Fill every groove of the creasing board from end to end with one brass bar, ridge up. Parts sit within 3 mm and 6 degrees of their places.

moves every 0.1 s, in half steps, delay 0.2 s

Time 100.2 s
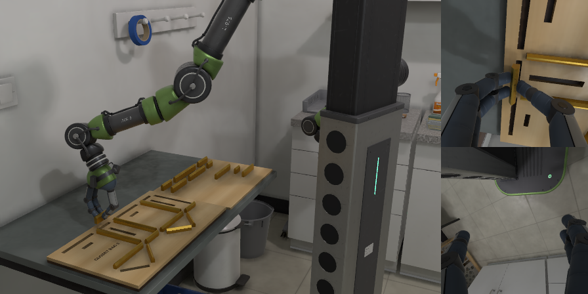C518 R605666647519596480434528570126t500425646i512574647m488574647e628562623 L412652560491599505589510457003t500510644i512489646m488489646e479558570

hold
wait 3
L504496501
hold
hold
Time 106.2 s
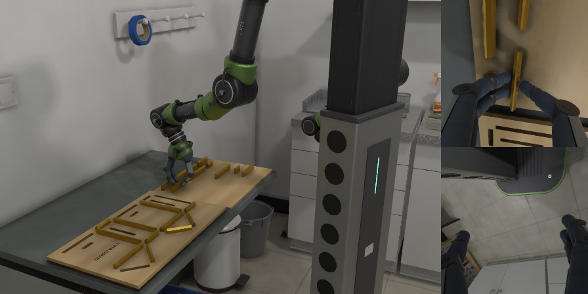C518 R605666648519596480434528570126t500425646i512574647m488574647e628562623 L460659635491599504589510456010t500515645i512487646m488486646e508567588

Lt500499500i500501500m500506500
Lt500493497i500506497m500506497
L501498499t500482491i500515493m500514493
L501492499t500472483i500522488m500521488
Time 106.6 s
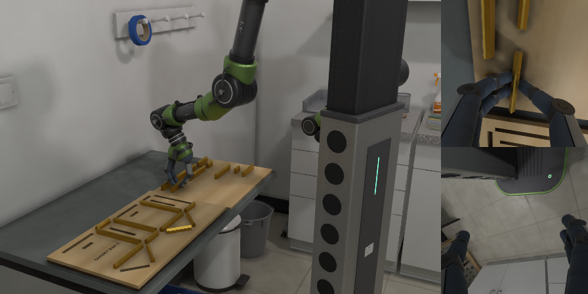C518 R605666648519596480434528570126t500425646i512574647m488574647e628562623 L460659635491599505589510456007t500513646i512489647m488489648e508567588

L501480499t500471482i500523488m500522488
L501458499t500472483m500522488
L500442494501504501500t500473484m500523488
L492442477503512506500
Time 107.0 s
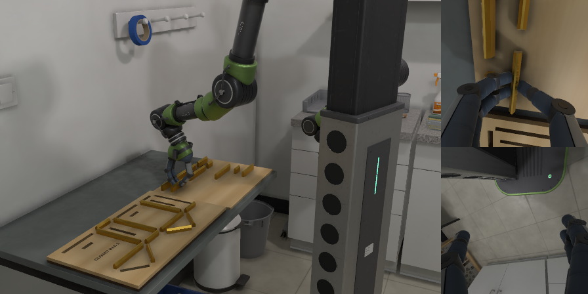C518 R605666648519596480434528570126t500425646i512574647m488574647e628562623 L460658635491599504589510456003t500511644i512490646m488490646e509567587

L484456453504524507500
L473474422503540506500
L463486401501552504500
L455494384497562500500
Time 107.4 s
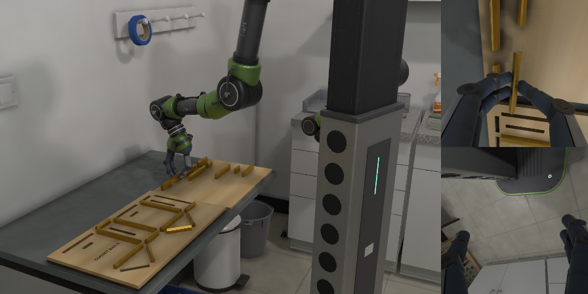C518 R605666648519596480434528570126t500425646i512574647m488574647e628562623 L458650631489599507585513449003t500511644i512490646m488490646e513568582

L453498377493566496500
L451498374493568496500
L452498373494568497500
L451498371496570499500
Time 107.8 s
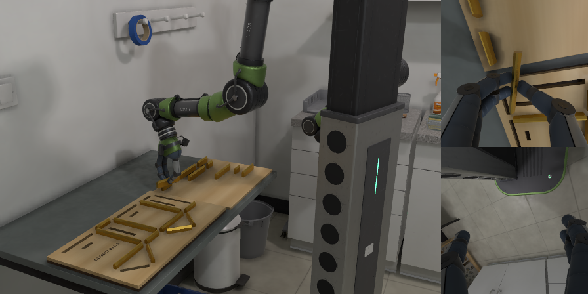C518 R605666648519596480434528570126t500425646i512574647m488574647e628562623 L451649614492599510564513424003t500511644i512490646m488490646e516569578

L451498371497570500500
L451498371496570501500
L451498371497570503500
L452498373497570503500
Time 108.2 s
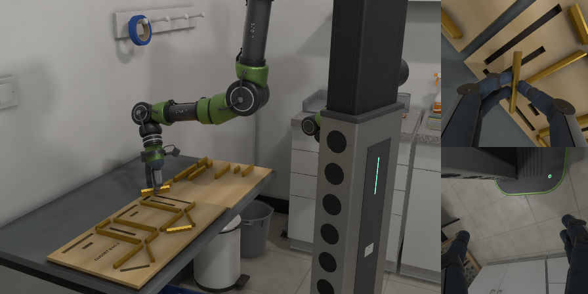C518 R605666648519596480434528570126t500425646i512574647m488574647e628562623 L443649593497599511531512406003t500511644i512490646m488490646e518569575

L449498373499568501500
L451500374499568501500
L451502377497566503500
L458508390497560503500
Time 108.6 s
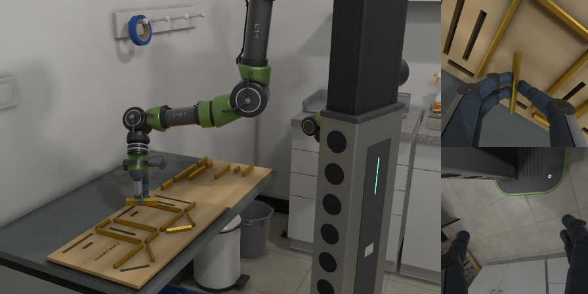C518 R605666648519596480434528570126t500425646i512574647m488574647e628562623 L435649573501599512494512401003t500511644i512490646m488490646e518569574

L463512407497550503500
L475514435497536503500
L483512460499522501500t500474485i500524488
hold
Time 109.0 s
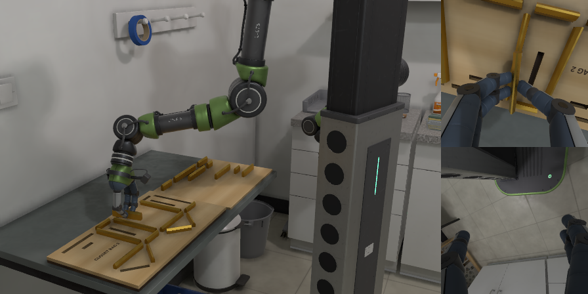C518 R605666647519596480434528570126t500425646i512574647m488574647e628562623 L429650556505599510463511408003t500511644i512490646m488490646e515569573

hold
L500500497499502501500
L501498499
hold
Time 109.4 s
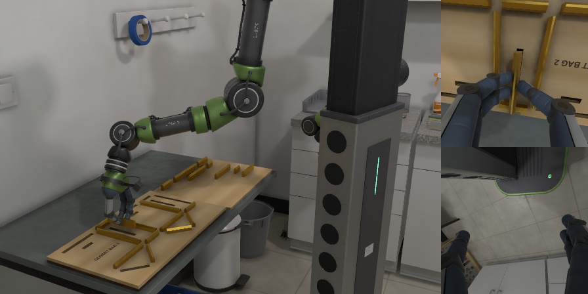C518 R605666647519596480434528570126t500425646i512574647m488574647e628562623 L427652553505599510456511411003t500511644i512490646m488490646e514568572

hold
hold
L501498501
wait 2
L501504501
L501510501503500500500
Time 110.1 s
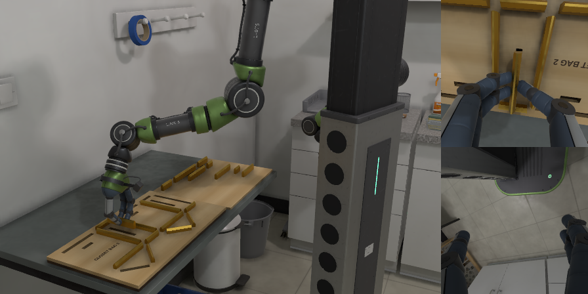C518 R605666647519596480434528570126t500425646i512574647m488574647e628562623 L427652552505599509456510411003t500511644i512490646m488490646e514569572

L501518501
L503520500
L503520500501500499500
L501518499
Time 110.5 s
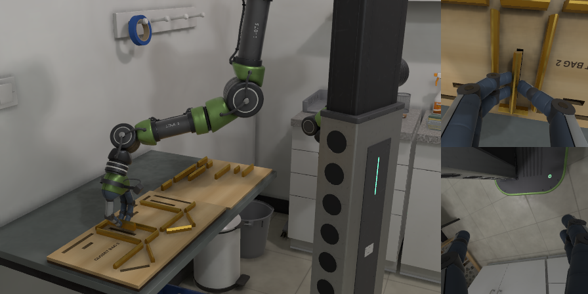C518 R605666647519596480434528570126t500425646i512574647m488574647e628562623 L427654553505599510456511411003t500511644i512490646m488490646e513568572

L500514500
L500510500
hold
hold
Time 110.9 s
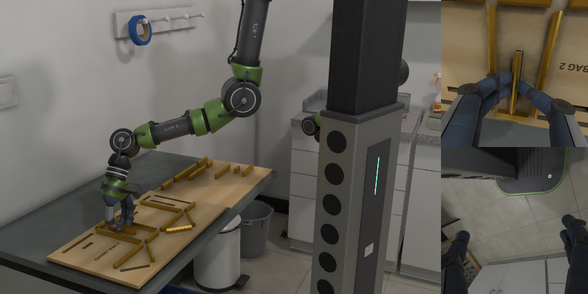C518 R605666647519596480434528570126t500425646i512574647m488574647e628562623 L427657553505599511456512411003t500511644i512490646m488490646e511568572

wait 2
L503498500t500486494i500513495m500513495
L503496500t500501500i500501500m500501500
L503492500t500501500i500499500m500499500
L503486500t500502500i500497500m500497500
L501472501t500502499i500496499m500496499
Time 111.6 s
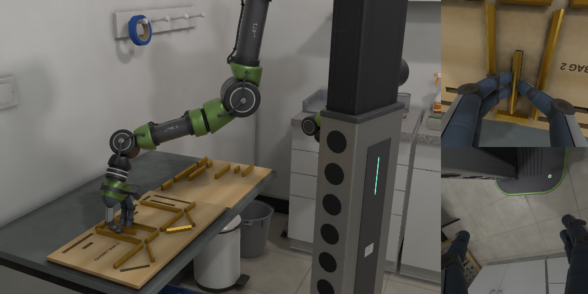C518 R605666647519596480434528570126t500425646i512574647m488574647e628562623 L427658553505599511456512411006t500513645i512489647m488489647e511568572

L504462507499498501500
L513462527499490501500t500502500i500497500m500497500
L524472552500478500500
L540484588500464500500t500501501
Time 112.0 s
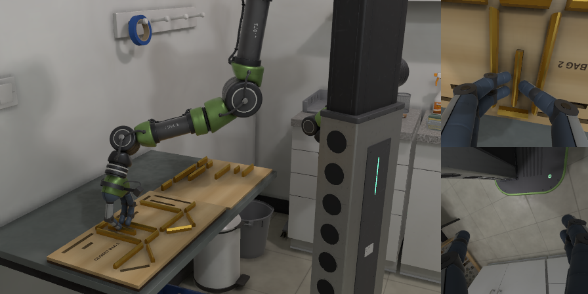C518 R605666647519596480434528570126t500425646i512574647m488574647e628562623 L427653553505599510457511411012t500515644i512486646m488486646e514569572

L551492616500452500500t500501501m500499500
L561496634500446500500t500501501
L564498643500442500500
L564498646501440499500
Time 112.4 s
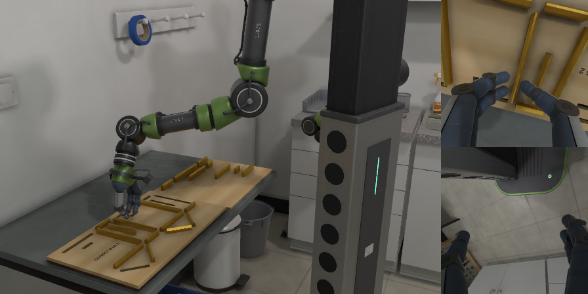C518 R605666647519596480434528570126t500425646i512574647m488574647e628562623 L433651567502599511475511404014t500516645i512485647m488485647e519569574

L565500647501438499500
L565500647501438499500
L566500649501438499500
L566500649501438499500
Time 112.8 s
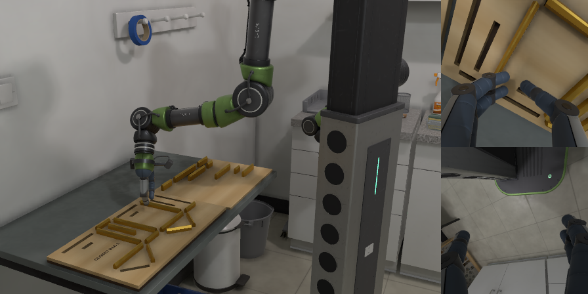C518 R605666648519596480434528570126t500425646i512574647m488574647e628562623 L443651591498599511508511401015t500517646i512485647m488484647e520569575

L566498649501438499500
L566498649500440497500
L566498649501440496500
L566500649503438497500
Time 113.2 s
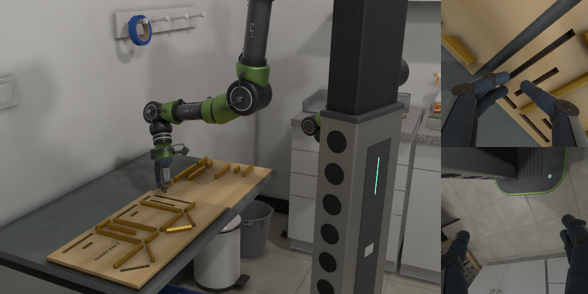C518 R605666648519596480434528570126t500425646i512574647m488574647e628562623 L453651615494599509541511409015t500517646i512485647m488484647e516569579

L566500649503438497500
L565500647503438497500
L564500643503440497500
L558502629503446497500
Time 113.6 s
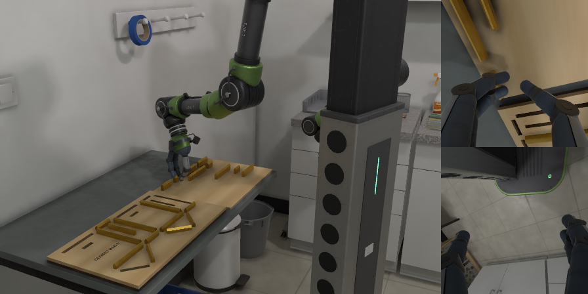C518 R605666648519596480434528570126t500425646i512574647m488574647e628562623 L463651638491599507569511428015t500517646i512485647m488484647e511567588

L549506609503456497500
L534506576501468499500
L520506548501480499500
L510502524
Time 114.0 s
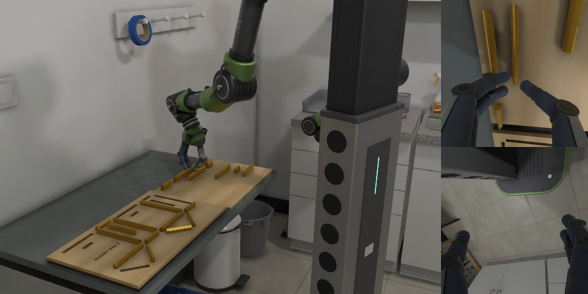C518 R605666648519596480434528570126t500425646i512574647m488574647e628562623 L472652658490599504586511450015t500517646i512485647m488484647e507564598

hold
hold
hold
hold
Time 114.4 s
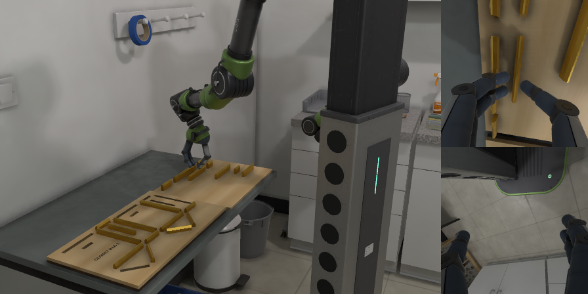C518 R605666648519596480434528570126t500425646i512574647m488574647e628562623 L474652663490599504589510456015t500517646i512485647m488484647e506563601

hold
hold
L500500497
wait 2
L500510497
L501520496
L501530496
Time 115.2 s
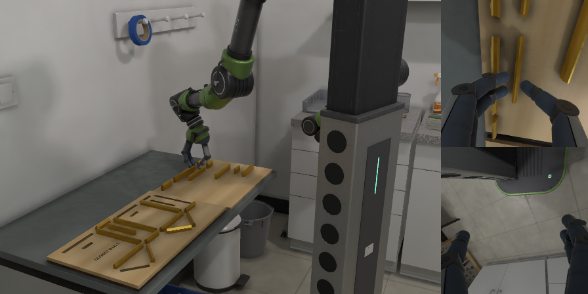C518 R605666648519596480434528570126t500425646i512574647m488574647e628562623 L473653663490599504589510456015t500517646i512485647m488484647e506563601

L501532496t500499500
L500528497t500496498i500503499m500503499
L501520499t500496500i500503500m500503500
Lt500495500i500505500m500504500
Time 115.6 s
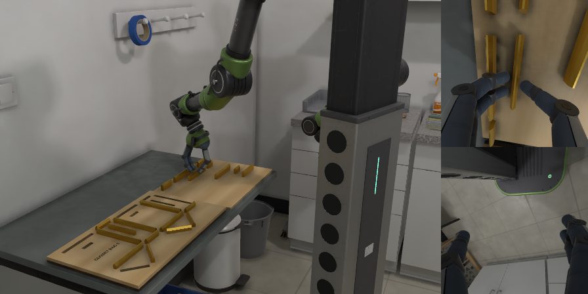C518 R605666648519596480434528570126t500425646i512574647m488574647e628562623 L473658662490599504589510456014t500516645i512485646m488485646e505562603

L501504499t500502501m500504501
Li500505500m500504500
Lt500497499i500502499m500501499
Lt500485494i500509496m500509496
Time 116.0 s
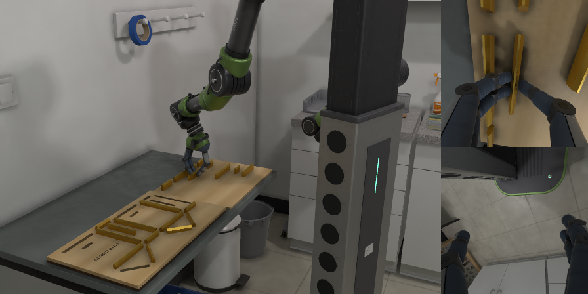C518 R605666648519596480434528570126t500425646i512574647m488574647e628562623 L473659663490599504589510456009t500515646i512489647m488489647e504562603

L501498499t500475488i500517492m500516492
L501492499t500471483i500522488m500522489
L501480499t500473484
L500458497i500523488
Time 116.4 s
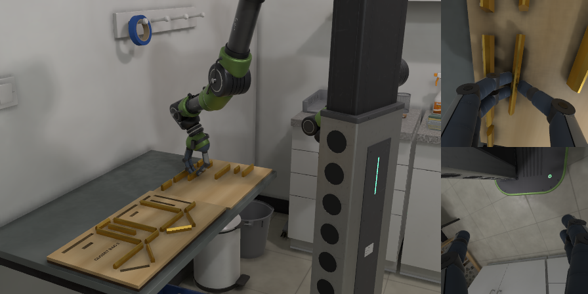C518 R605666648519596480434528570126t500425646i512574647m488574647e628562623 L473659663490599504589510456004t500511644i512490646m488489646e504562603

L497440492m500522488
L486442475
L470456450
L449474418
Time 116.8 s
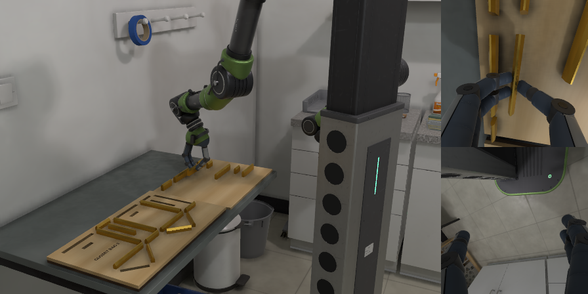C518 R605666648519596480434528570126t500425646i512574647m488574647e628562623 L473652661490599504589510456003t500510644i512490646m488490646e507564599

L432486390
L420494371501500501500
L415498364
L417498360501500504500
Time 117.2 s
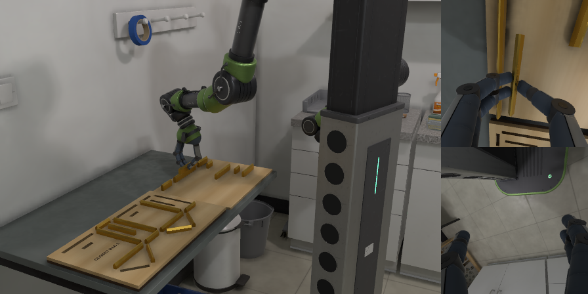C518 R605666648519596480434528570126t500425646i512574647m488574647e628562623 L463649647491599505589511456003t500510644i512490646m488490646e508566590

L415498358501500507500
L415498359
L415498358500500503500
L414498360497500500500
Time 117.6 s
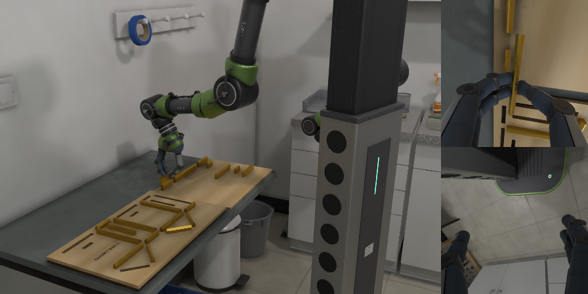C518 R605666648519596480434528570126t500425646i512574647m488574647e628562623 L449649624489599506589513456003t500510644i512490646m488490646e509567583

L411498360497500497500
L412500361496500496500
L415502364
L424506378
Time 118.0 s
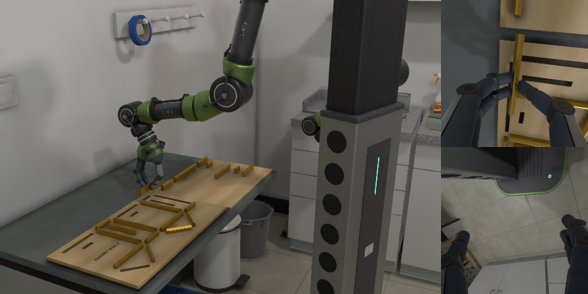C518 R605666648519596480434528570126t500425646i512574647m488574647e628562623 L435649602490599506589512456003t500510644i512490646m488490646e503567580

L436512397
L456512428
L475510455
hold
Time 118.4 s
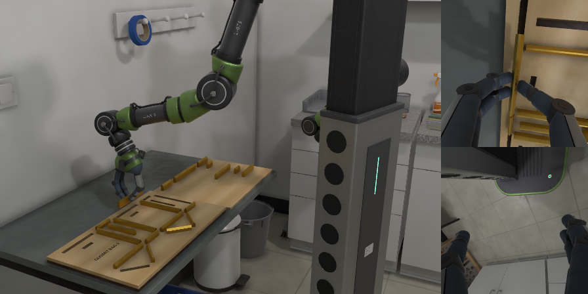C518 R605666647519596480434528570126t500425646i512574647m488574647e628562623 L424651584491599505589511456003t500510644i512490646m488490646e494564578

hold
hold
hold
hold
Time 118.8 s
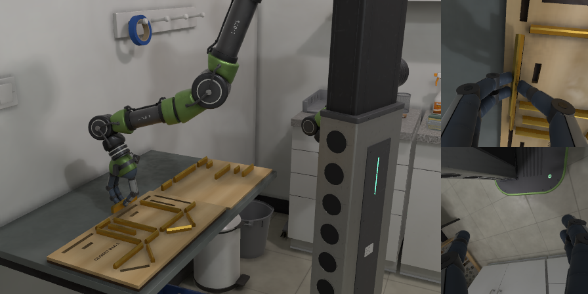C518 R605666648519596480434528570126t500425646i512574647m488574647e628562623 L422652582491599505589511456003t500510644i512490646m488490646e492563577

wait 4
L503504500
L504510499501498501500
L504516499t500475485i500524487m500522489
L504520499503498503500
L503520500
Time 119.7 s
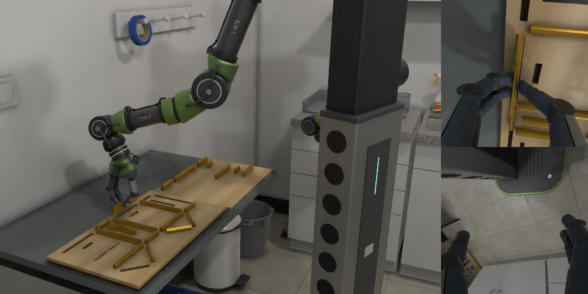C518 R605666648519596480434528570126t500425646i512574647m488574647e628562623 L422653582490599505589511456003t500510644i512490646m488490646e492563577

L503518500
L503514500
L503510500
hold
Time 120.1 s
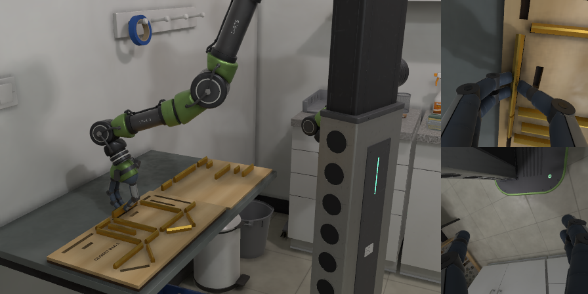C518 R605666648519596480434528570126t500425646i512574647m488574647e628562623 L422656582489599506589512457003t500511644i512490646m488490646e491563577

hold
hold
hold
Lt500487494i500513494m500512495
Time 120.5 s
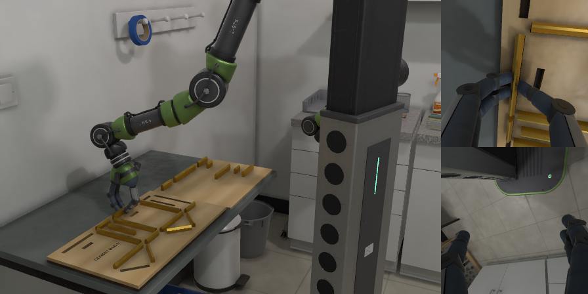C518 R605666648519596480434528570126t500425646i512574647m488574647e628562623 L422658582489599506589512457003t500511644i512490646m488490646e490563577

L503494500t500501500i500501500m500501500
L503490500499500499500t500501500i500499500m500499500
L503484500t500502500i500497500m500497500
L501472501i500497500m500497500
L506462506t500502500i500496500m500497500
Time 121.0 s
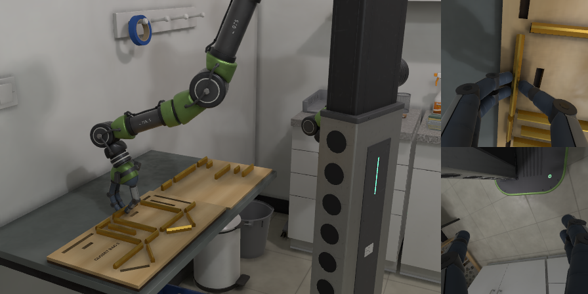C518 R605666648519596480434528570126t500425646i512574647m488574647e628562623 L422657582490599505590512457007t500513645i512489646m488488646e490563577

L517464528t500502500m500497500
L530472555t500502500i500498500
L548484593t500502500
L564492623t500502501m500499501
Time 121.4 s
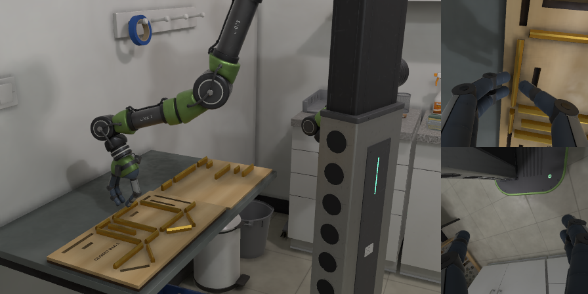C518 R605666647519596480434528570126t500425646i512574647m488574647e628562623 L424651585490599505590511457013t500515645i512485646m488485646e494564578

L573496644
L579498653i500499500
L579498656501502499500
L579500653
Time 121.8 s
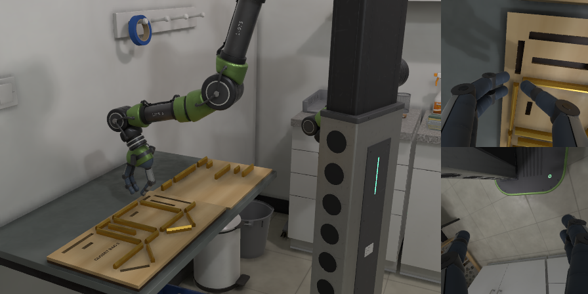C518 R605666648519596480434528570126t500425646i512574647m488574647e628562623 L434651607489599504590511457016t500517646i512485646m488484647e501566582

L571504636
L561508615501500499500
L542508579
L527506550
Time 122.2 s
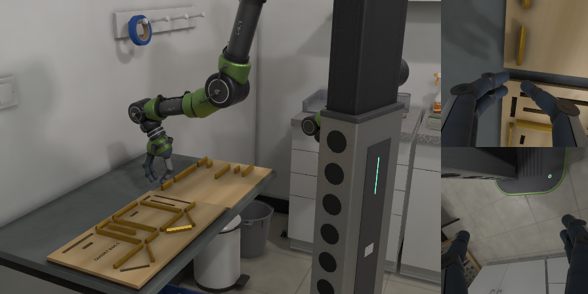C518 R605666648519596480434528570126t500425646i512574647m488574647e628562623 L446651629490599504589511456016t500517646i512484646m488484647e503566588

L513502524501500499500
hold
hold
hold
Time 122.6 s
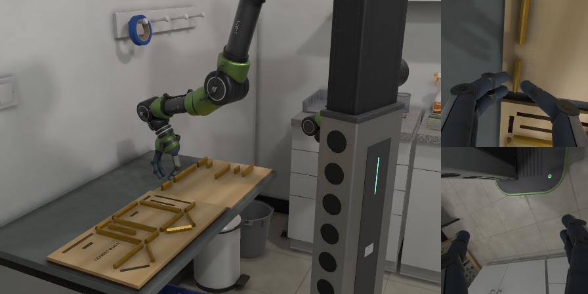C518 R605666648519596480434528570126t500425646i512574647m488574647e628562623 L449652636491599504589510456016t500517646i512484646m488484647e502565591

L501510499
L501520499
L501530499
L501534499t500499500m500501500
L501528499t500495498i500503499m500504498
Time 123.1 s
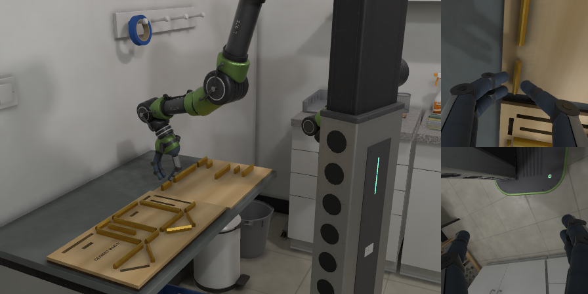C518 R605666648519596480434528570126t500425646i512574647m488574647e628562623 L449654636491599505589510456016t500517646i512484646m488484647e501565591

L501522499t500496500i500503500m500504500
Lt500495500i500504500m500505500
Li500503501
Lt500501500i500504500m500505500
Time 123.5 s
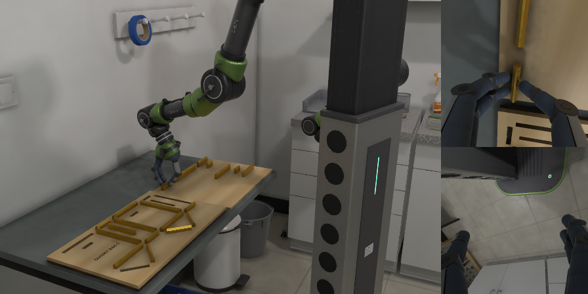C518 R605666648519596480434528570126t500425646i512574647m488574647e628562623 L449659636491599505589510456010t500514645i512486646m488487646e499564593

L501500499t500498499i500501499m500502499
Lt500487494i500509496m500510496
L501498499t500476487i500516492m500517491
L501490499t500472483i500521489m500522488
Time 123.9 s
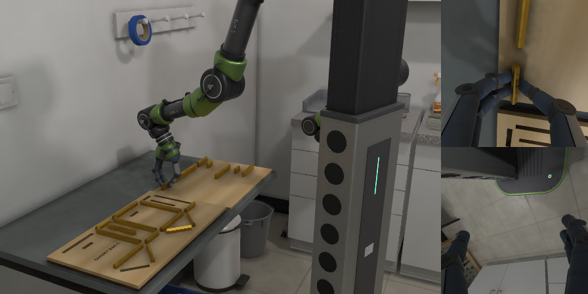C518 R605666648519596480434528570126t500425646i512574647m488574647e628562623 L449659636491599505589510456007t500513645i512488646m488489647e499564593

L501480499t500474484i500522489
L501458499t500475485m500522488
L500442494
L493442479
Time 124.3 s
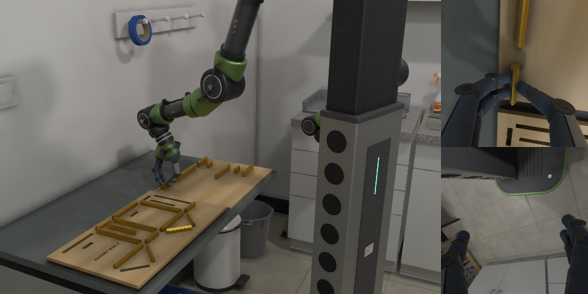C518 R605666648519596480434528570126t500425646i512574647m488574647e628562623 L449658636491599505589510456003t500510644i512489646m488490646e500564592

L483456460
L469476435
L456488414500500503500
L449496398
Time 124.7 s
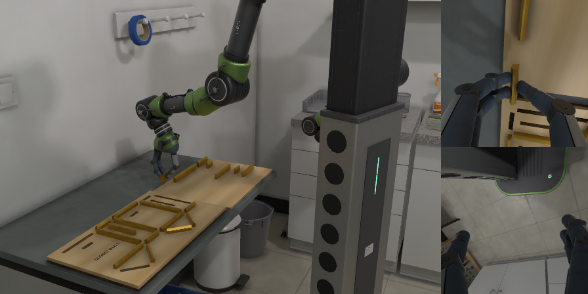C518 R605666648519596480434528570126t500425646i512574647m488574647e628562623 L448649632491599505589510456003t500510644i512489646m488490646e503566588

L451500394
L455508404500500500500
L462514419499500499500
L473514445
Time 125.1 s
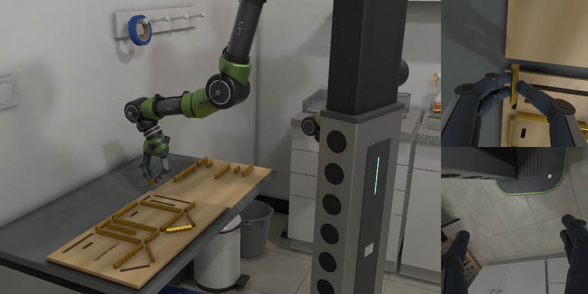C518 R605666648519596480434528570126t500425646i512574647m488574647e628562623 L439649617490599505589511456003t500510644i512489646m488490646e503566584

L484512465
hold
hold
hold
